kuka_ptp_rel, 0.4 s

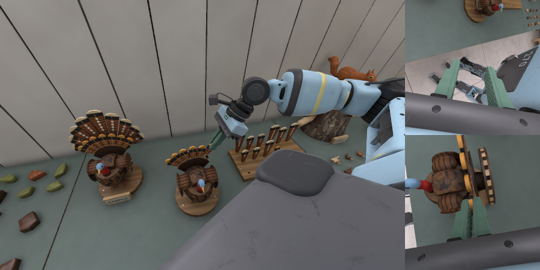R joints 130 86 -111 125 107 -60 -32, 400 -310 220, 21 49 -84, 91 -41 -1, 5. L joints 79 73 -21 123 -47 90 13, 329 257 410, 0 -70 -71, -72 -49 48, 37. Torso joints 458. Base. Head -40 42. Camera 146 -54 582, 57 -48 -66, -64 -77 0

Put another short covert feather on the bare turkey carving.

R: PTP_REL {A1 -1.68, A2 -1.40, A3 -0.76, A4 0.16, A5 -1.64, A6 2.58, A7 0.96}
R: GRIP(16.7)
